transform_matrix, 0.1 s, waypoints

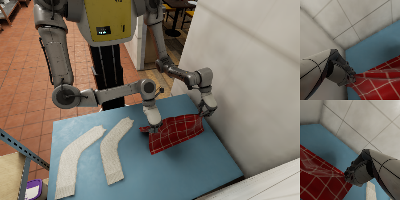R 579 40 987, 1 0 -100, 100 -9 1, 0, tips 17 40 135, 25 52 135, 6 52 136, -11 51 132. L 622 342 989, 1 0 -100, -100 -6 -1, 0, tips 16 -37 136, 25 -51 135, 6 -53 136, -11 -52 132. Base. Camera 872 -219 1642, -54 38 -75, 48 87 10
right matrix: 0.089 0.996 0.010 0.579 0.996 -0.089 -0.001 0.040 0.000 0.010 -1.000 0.987; gripper: 0.000; thumb: 0.017 0.040 0.135; index: 0.025 0.052 0.135; middle: 0.006 0.052 0.136; ring: -0.011 0.051 0.132
left matrix: 0.061 -0.998 0.009 0.622 -0.998 -0.061 0.000 0.342 0.001 -0.009 -1.000 0.989; gripper: 0.000; thumb: 0.016 -0.037 0.136; index: 0.025 -0.051 0.135; middle: 0.006 -0.053 0.136; ring: -0.011 -0.052 0.132
base: 0.000 0.000 0.000

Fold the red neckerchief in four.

right matrix: 0.121 0.993 -0.001 0.607 0.993 -0.121 0.001 0.033 0.001 -0.001 -1.000 1.026; thumb: 0.018 0.057 0.129; index: 0.023 0.044 0.132; middle: 0.006 0.046 0.133; ring: -0.011 0.052 0.132
left matrix: 0.029 -1.000 0.004 0.654 -1.000 -0.029 0.007 0.343 -0.007 -0.004 -1.000 1.028; thumb: 0.019 -0.060 0.129; index: 0.023 -0.043 0.131; middle: 0.006 -0.047 0.133
base: 0.000 -0.001 0.000
